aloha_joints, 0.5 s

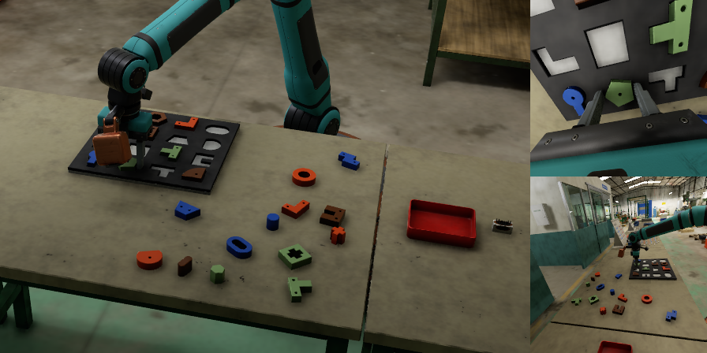R joints 35 17 91 0 72 -28, 681 -427 27, 0 0 -100, 12 99 0, 53. Camera 2238 -70 1040, -84 -2 -55, -7 100 6
[0.604, 0.289, 1.589, 0.002, 1.258, -0.480, 0.48]

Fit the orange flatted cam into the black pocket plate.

[0.579, 0.303, 1.518, 0.002, 1.317, -0.375, 0.48]
